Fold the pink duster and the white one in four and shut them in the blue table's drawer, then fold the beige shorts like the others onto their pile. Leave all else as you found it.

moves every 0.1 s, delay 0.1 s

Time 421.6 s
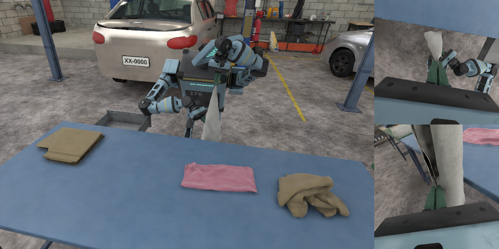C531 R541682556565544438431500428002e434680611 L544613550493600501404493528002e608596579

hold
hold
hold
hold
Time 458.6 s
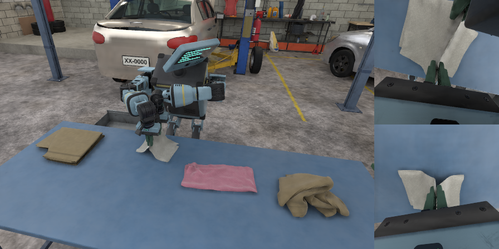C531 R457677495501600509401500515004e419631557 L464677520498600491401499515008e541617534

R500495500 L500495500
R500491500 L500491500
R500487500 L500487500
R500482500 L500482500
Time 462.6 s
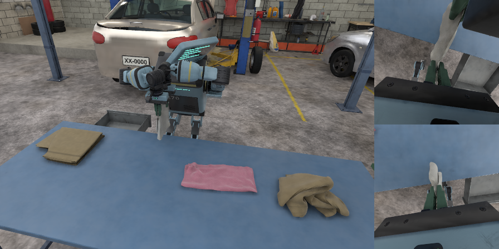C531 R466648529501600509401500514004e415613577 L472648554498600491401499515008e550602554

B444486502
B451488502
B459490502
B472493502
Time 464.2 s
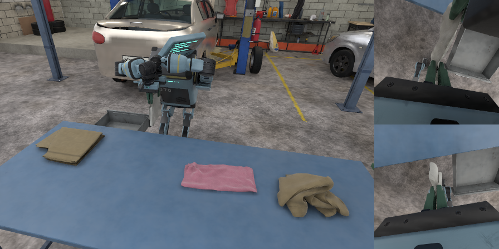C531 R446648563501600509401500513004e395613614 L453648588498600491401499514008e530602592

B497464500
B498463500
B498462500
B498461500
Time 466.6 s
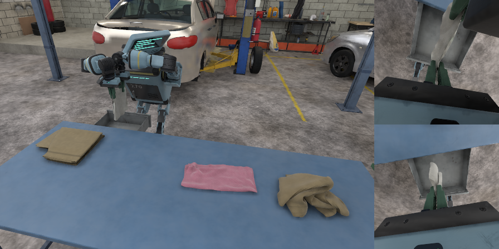C531 R390648578501600509401500513004e339613629 L396648604498600491401499514008e474602608

hold
hold
hold
hold
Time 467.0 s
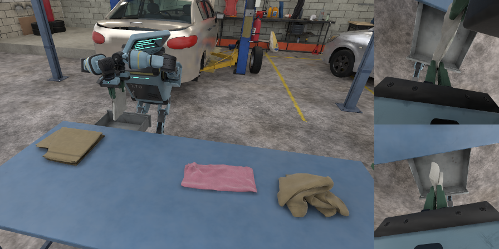C531 R390648578501600509401500513004e339613629 L396648604498600491401499514008e474602608

hold
hold
hold
hold
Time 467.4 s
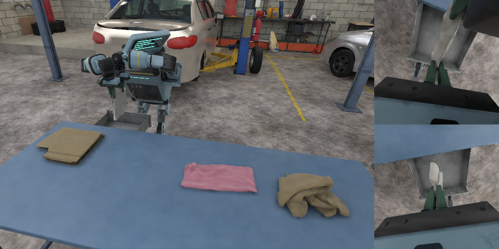C531 R390648578501600509401500513004e339613629 L396648604498600491401499514008e474602608

hold
hold
hold
hold
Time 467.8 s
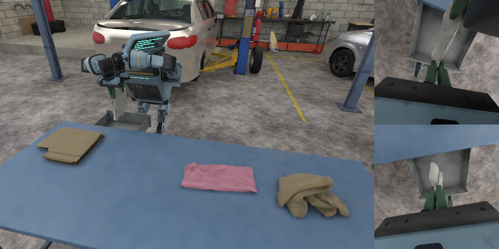C531 R390648578501600509401500513004e339613629 L396648604498600491401499514008e474602608

R497502501 L497501501
R493504503 L493504503
R487507506 L486508506
R481511508 L481511508
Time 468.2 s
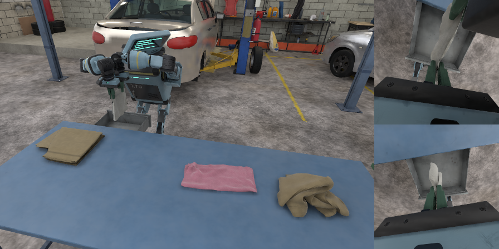C531 R388649579501600509401500513004e337614629 L394649604498600491401499514008e472602608

R477516510500501499500 L476516511
R474520512 L473520512500501500500
R474523512500501500500 L474523512
R477525511 L476525511e476509503
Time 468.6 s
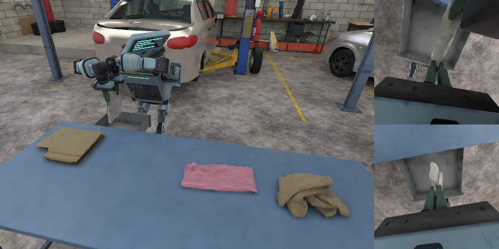C531 R376658583502600508401501515004e321619633 L382658609499600491401500515008e460606608

R480528511 L479527510e479509503
R481530510501500500500 L481529510e480512502
R483531509 L483532509e481515501
R485532508 L485533508e483515501
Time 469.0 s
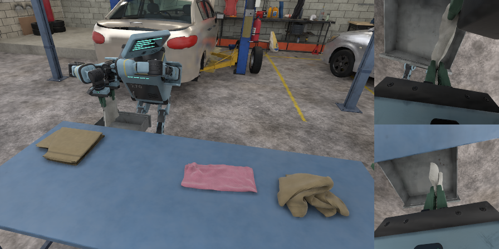C531 R368669587502600509401500515004e314624635 L374669612499600491401500515008e452609608

R488530507 L489529507
R492524505 L492524505
R496517503 L495517503
R497511502 L497511502
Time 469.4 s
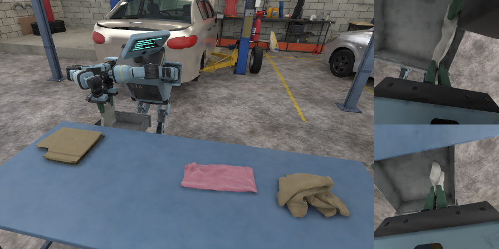C531 R364681589502600509401500515004e307630638 L369681614499600491401500515008e446615608

R499507501 L499507501
R500505500 L500506501
R501508499 L501508500
R502511499 L503511499
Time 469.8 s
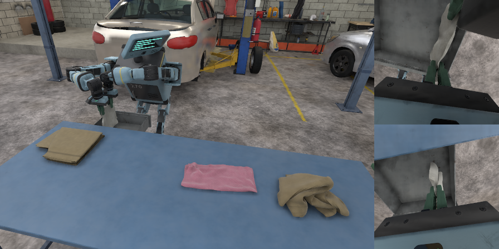C531 R363684589502600509401500515004e306632638 L369684615498600491401500515008e445617608

R506514499 L506514498
R510515498 L509515498
R512516497500500501500 L512516497500500501500
R513516496499500503500 L514516496500500503500e515504492
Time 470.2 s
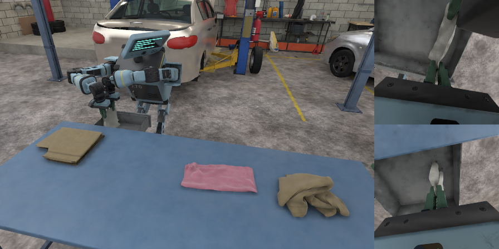C531 R367691589501600509401500515004e309635636 L373691614498600491401499515008e448621606

R513516496499500504500 L514516497500501505500e518501492
R512515497499500505500 L513514497499500505500e518503492
R511513497499500506500 L511513497499500506500e518506492
R511512497499500507500 L510513497500500507500
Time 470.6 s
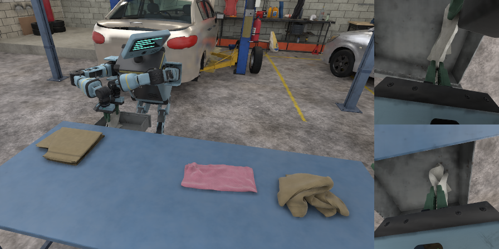C531 R372697588494600507401493515004e316637632 L378697613490599490402492515008e456622603

R510511497499499508500 L510512497500501507500
R509510497499499508500 L509510498499500507500
R509511498499500508500 L509510498499500508500
R509510498499500508500 L510510498499500508500
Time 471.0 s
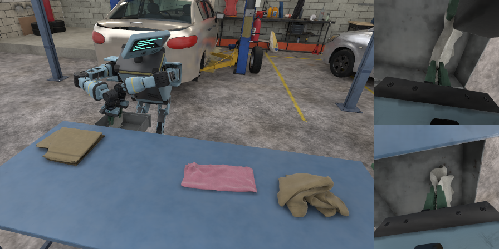C531 R377702587482598505403482515004e324638628 L382702612479597488403481516008e465625600

R510510498500499507500 L510510498499500507500
R510510498499499507500 L510510498499501507500
R509511498499500508500 L510511497499501507500
R510510497499500508500e523500493 L510511497499500508500
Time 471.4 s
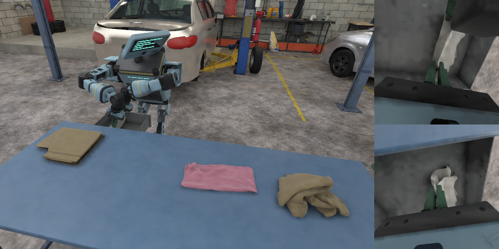C531 R380706586473596504405473514004e330639626 L386706611470594487406472517008e471628599

R510510497499500507500 L510510498500500508500
R511510497499499507500 L510510498500500507500
R511511497500499508500 L511511497499500507500
R512510496500500508500 L512511496499501507500
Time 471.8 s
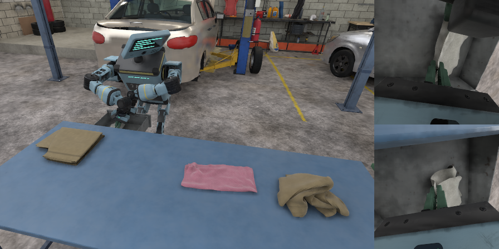C531 R385711585463593502408463514004e340640624 L390711611459590486409462518008e481633598

R513511497500500507500 L514511496501501507500e524512501
R513511497501500506500 L514511496501500507500
R511510497501500505500 L512510497501500506500
R510508497501500504500 L510508498501501504500
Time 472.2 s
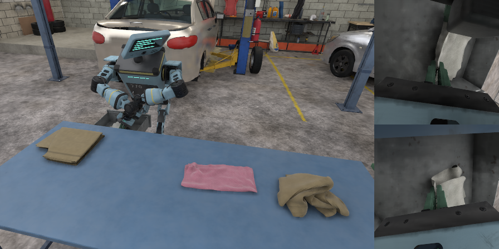C531 R391716584453588503413453514004e355645622 L397716609449585486414452518008e494641599

R507505498501500503500 L507505498501501502500
R504503499500500502500 L504503499501500502500
R502502499 L502502500
L501501500500500500500
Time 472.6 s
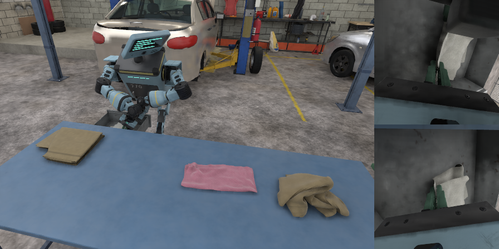C531 R393717583450587503415450514004e360647623 L399718609446584488416449518008e498643600

hold
hold
R500500500501500500510 L500500500500500500505
R500500500501500500508
hold
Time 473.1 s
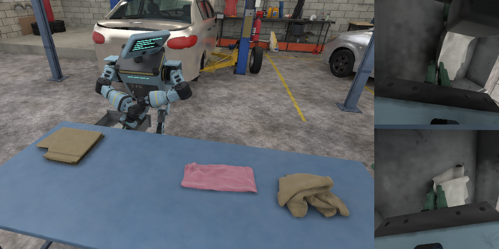C531 R393717583450587504414450514012e360647623 L399718609447584488416449519011e498643600

hold
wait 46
R500500500500500500512 L500500500500500500512
hold
hold
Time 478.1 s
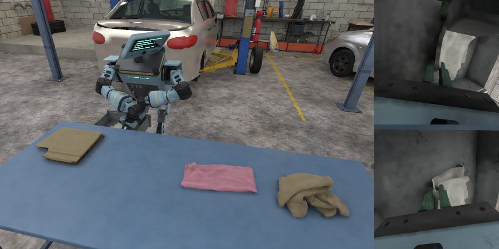C531 R393717583450587504414450514024e360647623 L399718609447584488416449519021e498643600

hold
R501499500 L501499500
R502496500499500499500 L502496499500500499500
R504493499499500498500 L504493499499499497500
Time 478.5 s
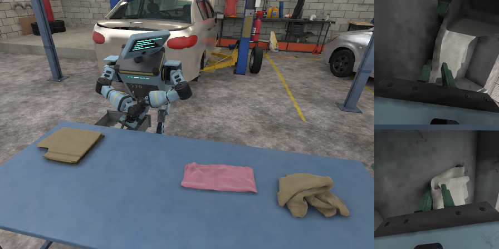C531 R394717583450587504414450514024e360647623 L399717609447584488416449519025e498643600

R506489498499500496500 L506489499499499496500
R507486498499500494500 L507486498499500494500
R506484498498500492500 L507485498499500492500e493474500
R505486499498500491504 L505486499498499491503
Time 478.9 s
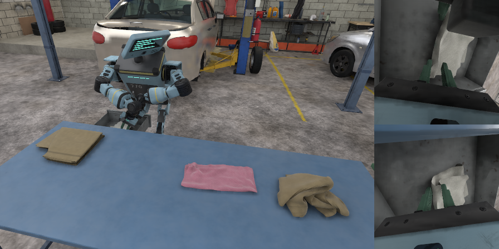C531 R396712583456590502411457514024e358644622 L402712608453587486412456518025e498637600

R503487499498500491500 L503487499498499491500
R503487499499500491506 L502486499499499491503
R503486499499500491500 L503486499499499490500
R502483499499500490506 L502484500499499490506
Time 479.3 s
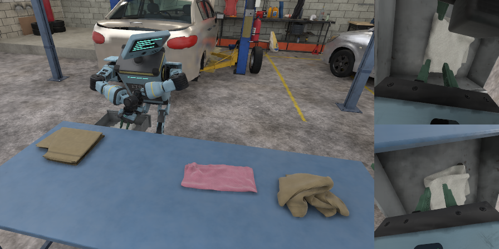C531 R398705582471596501405471515030e349640622 L404705608468593484406471517031e491625600

R500480499500500490500 L500481500500500491500
R498477498501500491506 L499477500501500491506e486478505
R497474497502500491500 L498474500501499491500e485477506
R496473497502501491506 L496473501501499491506e485479506
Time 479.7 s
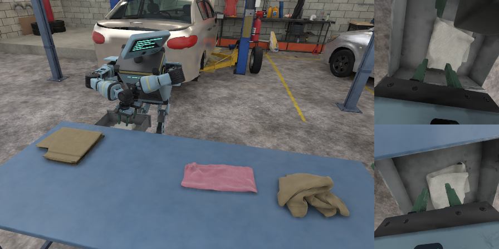C531 R397695581485599502402484515042e342636623 L404696608481597485403483516043e485616602

R495473496501501491500 L496473502502500491500e484481507
R494473495501500492509 L495472501502500492509
R494473496501500495500 L495473500501500494500
R495474495501500497510 L495474499501500496509
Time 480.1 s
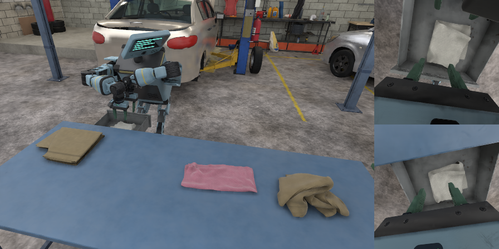C531 R395685580495600504401494515057e337633625 L402685608491599487401493516058e480610604

R494474494501500497500 L495474498501500498500
R493475494502500498510 L494475497501500498510
R492475494501500498500 L494475495501500498500
R493475493501500498509 L493474495501500498510e494489506
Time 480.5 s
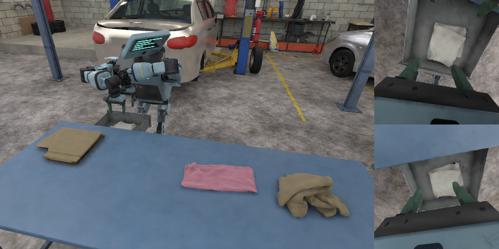C531 R393674577499600507401498515077e337628625 L399674607495599489401497516077e478606605

R493476493 L493475495501500498500e494493504
R494478493501500499506 L493478495501500499505e494497502
R495482494501500499500 L495483495501499499500e494499501
R496487496501500499500 L496487496e495497502
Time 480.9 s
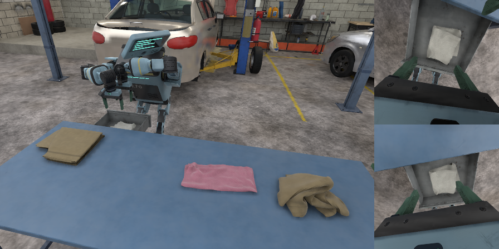C531 R390664574501600508401500515092e338624626 L397664605497600491401498515092e475603607

R498492497 L498492497500500499500
R499495498 L499495498
hold
L500500500500500500503
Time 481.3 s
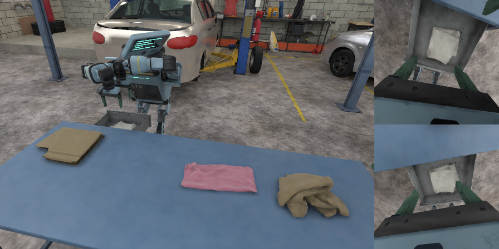C531 R389660573501600509401500515092e340622626 L396660604498600491401499515092e474602607

hold
hold
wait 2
R498500501500499500500
R496501502499497499500 L501499500
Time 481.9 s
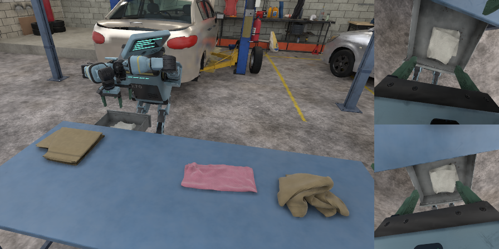C531 R389660573501600509401500515092e340622626 L396661604498600491401500515095e474602607

R493502504499493499500 L503498501
R490503505499490500496 L505497501501501500500e505505497
R487504507498487500500 L507497501
R485505509498484500494 L508498500
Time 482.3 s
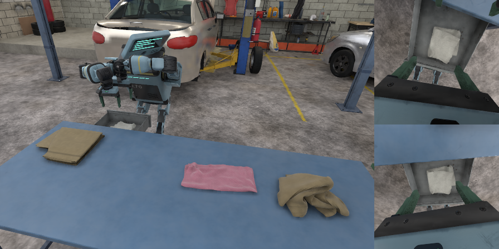C531 R385662575501600507400501500088e333623627 L398660604498600492401499516095e476603607

R484506511498482500500 L508496500500501499500
R485507511498482500497 L508496500
R486508510498482500500 L508496500501501500500
R487509510498482499500 L508497500501501500500
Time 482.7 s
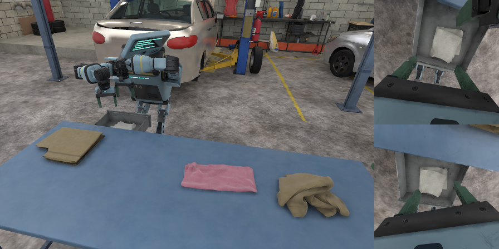C531 R379664579500600504403500477083e326624629 L401658604499600492401500517095e478603607

R489510510498482499500 L508497499501501500500
R490510510498482500494 L508497499501501500500
R491510510498482500500e485504508 L508497499
R492510510499482500497e486503508 L508498499500501499500
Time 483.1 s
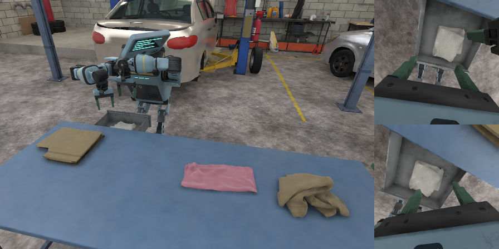C531 R374668583500600500413500451077e317628632 L405657604498600494402499518095e482603607

R493512511500482500500 L507497498501501499500
R493513511500482500497 L507497498501501500500
R494514511499482501500 L508498498
R495515511499482501497 L508498498500501500500
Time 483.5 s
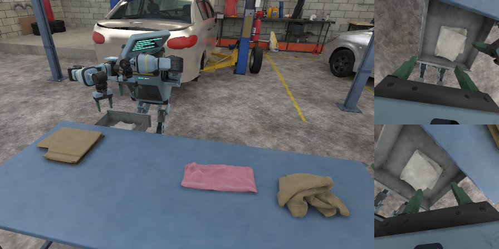C531 R370674588499600498432498427071e310631636 L408656604498600495402500520095e486604607

R496516511500482500500 L508498498500502499500
R495517511500482500497 L507498497
R496518511500482500500 L507498496500501500500
R497519511500482500496 L507498496500501500500
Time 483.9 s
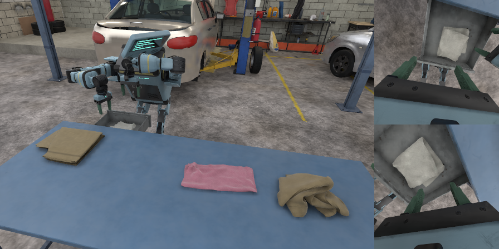C531 R368681592499600498452498413065e307634638 L411655603499600495402500522095e488604607

R497520511499482501500 L507498496500501500500
R497521511499482501500 L507498496500501500500
R498523511500482500500 L507499495500501500500
R499524511500482500495 L507499494500501500500
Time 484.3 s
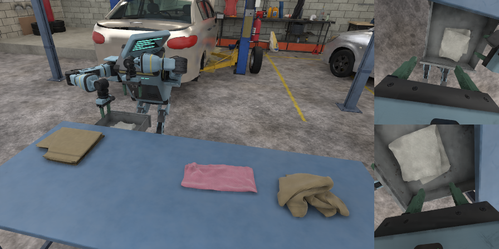C531 R366690597499600496477496403061e303639640 L414654601499600495403500523095e492604607

R500527512500482500500 L507499494500502500500
R499530512500482501497e495511505 L507498494
R500533510500482501500 L506499494500501500500
R500534507501483500500 L506499493500501500500
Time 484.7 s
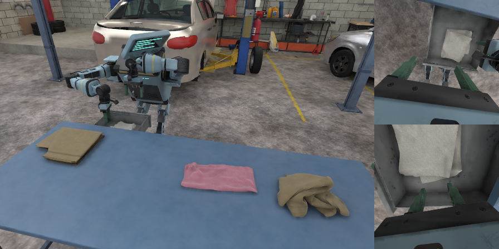C531 R366702601499600496505496400053e300644643 L418653599498600495403500525095e495605608

R500533504501489500500 L505499494500501499500e504499501
R499529501500495500500 L504499495e503497502
R500522501
R500515501 L501500498
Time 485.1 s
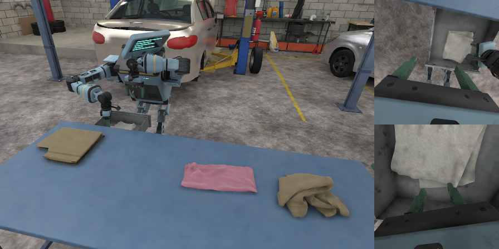C531 R366716603499600497519497402053e300652643 L420653596499600495404501526095e496605608

R500509500 L501500499500501500500
R500506500
R500507500
R500509500
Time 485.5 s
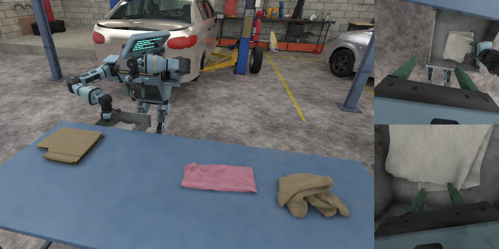C531 R366719603500600497519497402053e300654644 L420653596499600495404501527095e497605608

R500509500
R500506500
R500504500
hold
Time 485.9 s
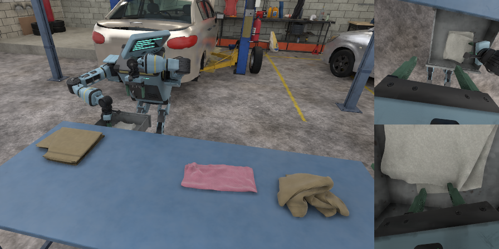C531 R366722603500600496519496402052e300655644 L420653596499600495404501527095e497605608

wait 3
L499500499
hold
L500500499
hold
hold
R499504499500501500503
R499504498500502500507
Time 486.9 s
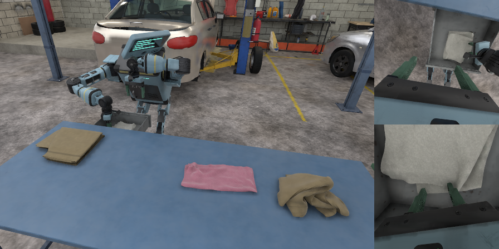C531 R366722603500600496519496402053e300655644 L420653596499600495404501527095e497605608

R499503498500503501500
R499503498500504501504
R499503498500504500500
R499503498500503500504
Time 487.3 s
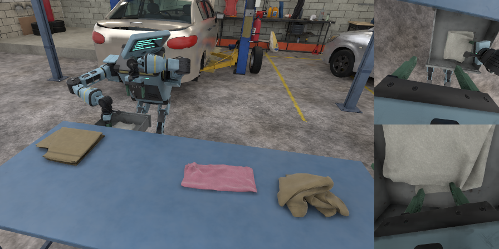C531 R366722602499600496515496401063e301655643 L420653596499600495404501527095e497605608

R498503498500503500500
R498503498500503500504
R498503497500503500500
R499503498500503500500
